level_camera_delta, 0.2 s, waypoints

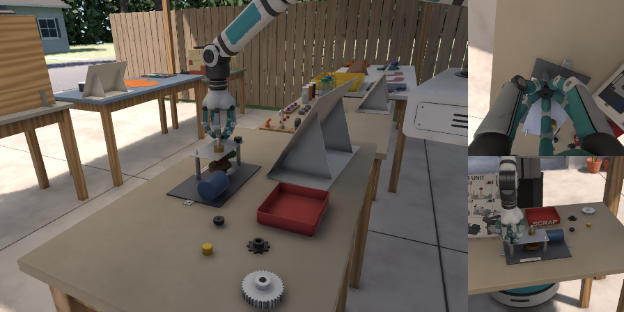R -54 327 1019, 0 100 0, 50 0 -87, 23, tips 0 -19 147, 19 -6 147, 12 16 147, -11 16 147, -18 -6 147. Camera 438, -1 37 93, 100 3 0

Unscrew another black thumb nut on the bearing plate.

R500500500500481500501t500500500i500500500m500500500r500501500l500501500
